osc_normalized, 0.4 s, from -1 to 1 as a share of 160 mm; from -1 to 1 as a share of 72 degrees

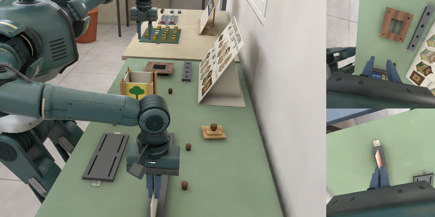R 492 -458 101, 0 -1 -100, -100 -1 0, 3. L 342 336 215, 0 0 -100, 100 1 0, 34. Base. Camera 564 -963 621, -9 86 -51, 99 11 1

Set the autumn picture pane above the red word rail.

[-0.041, 0.295, 0.250, 0.001, 0.002, 0.221, 1.00, 0.000, 0.000, 0.000, 0.000, 0.000, 0.000, 0.39, 0.000, 0.000, 0.000]
